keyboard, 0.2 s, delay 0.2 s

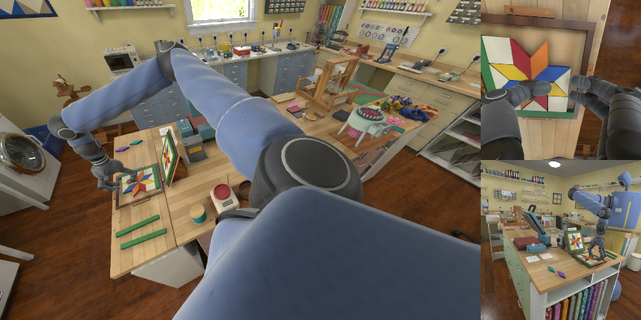R -583 679 453, -1 100 0, -89 0 -46, 30, tips 0 -27 159, 15 25 160, -15 26 161. Base. Head -63 47. Camera 721, 0 74 68, 100 0 0

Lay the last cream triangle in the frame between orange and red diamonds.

> d49 r10 s18
